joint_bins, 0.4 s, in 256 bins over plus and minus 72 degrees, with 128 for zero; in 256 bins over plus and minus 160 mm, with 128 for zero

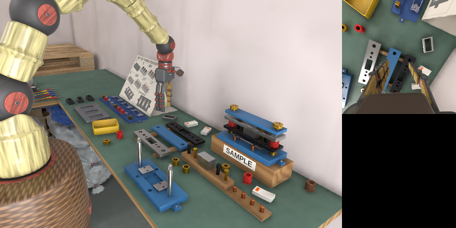R joints -37 30 23 75 -1 52 -94, 563 406 139, -1 -1 -100, 75 66 -1, 62. Torso joints 303. Base. Camera 248 -696 570, 28 88 -38, 96 -29 2

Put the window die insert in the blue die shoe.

123 155 118 99 128 140 122 121 128 128 128 128
